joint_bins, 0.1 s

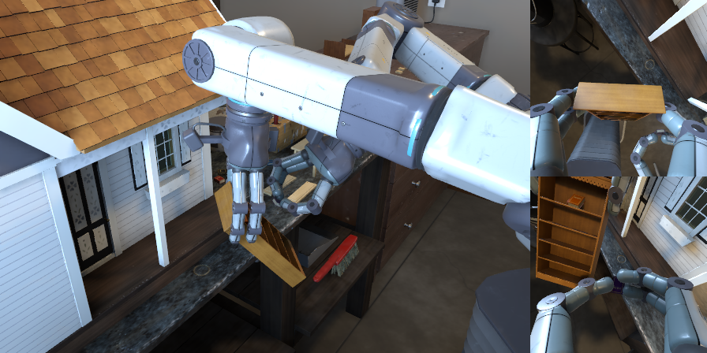R joints -27 118 64 133 -116 62 -37, 588 -173 128, 80 13 -58, 33 -91 25, 7, tips 0 -15 130, 12 6 129, -12 12 131. L joints 140 -1 -112 50 -56 90 -40, 663 -78 176, 12 0 -99, 6 -100 0, 83, tips 0 52 145, 12 -49 147, -12 -49 146. Torso joints 116. Camera 712 494 561, -13 -86 -49, -99 15 0

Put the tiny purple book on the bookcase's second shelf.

127 143 132 128 113 136 151 0 128 128 128 128 128 128 128 128 128 128 128 128 128 128 128 128 139 128 128 128 128 128 128 128 128 128 128
